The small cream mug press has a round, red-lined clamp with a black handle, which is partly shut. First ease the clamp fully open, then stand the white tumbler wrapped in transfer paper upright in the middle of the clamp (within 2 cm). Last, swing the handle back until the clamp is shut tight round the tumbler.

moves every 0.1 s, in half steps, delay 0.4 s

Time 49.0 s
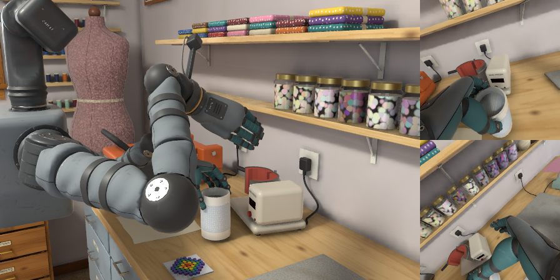C513 R508542466518547586592523468096t515488623i521606624m504606625r487607622l472604602e480553380 L498598505538591483429517432072t514494625i521406626m504408625r488410622l472408608e418593536

L512490593498506499500
L512492590500506500500
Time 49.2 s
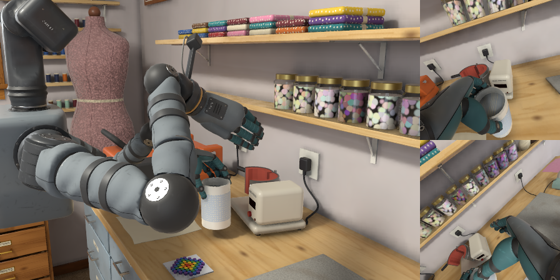C513 R508542466518547586592523468096t515488623i521606624m504606625r487607622l472604602e480553380 L498592508538591483428517433072t514494625i521406625m503408625r488411622l472409608e420589538

L512492590501506498500
L511492583501504498500
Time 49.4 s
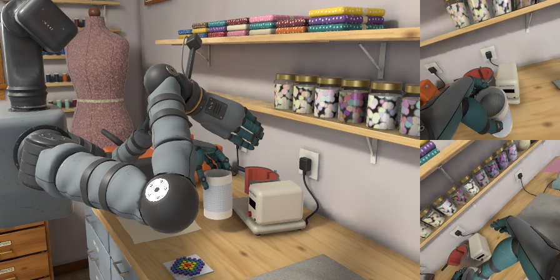C513 R508542466518547586592523468096t515488623i521606624m504606625r487607622l472604602e480553380 L500589517537591482427517434072t515494625i521406625m503408625r488411622l472409608e417587543

L508492572501504498500
L505494554
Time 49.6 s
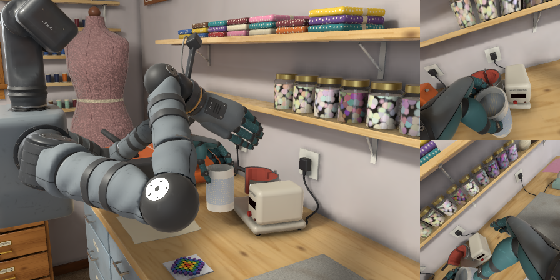C513 R508542467518547586592523468096t515488623i521606624m504606625r487607622l472604602e480553380 L502589528537591480425517436072t515494625i521406625m503408625r488411622l472409608e413585547

L502496536
L500496516
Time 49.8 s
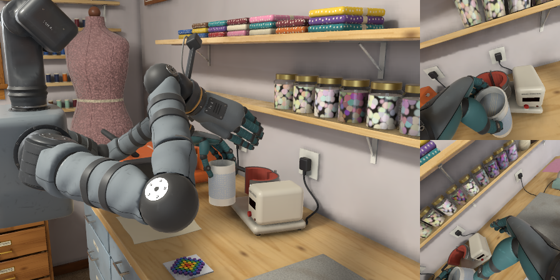C513 R508542466518547586592523468096t515488623i521606624m504606625r487607622l472604602e480553380 L504588538536591479423517438072t515494625i521406625m503408625r488411622l472409608e411583550

hold
hold
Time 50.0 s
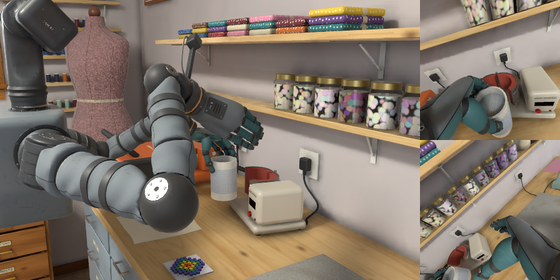C513 R508542466518547586592523468096t515488623i521606624m504606625r487607622l472604602e480553379 L505588546536591479422517440072t515494625i521406625m503408625r488411622l472409608e410581552

hold
hold
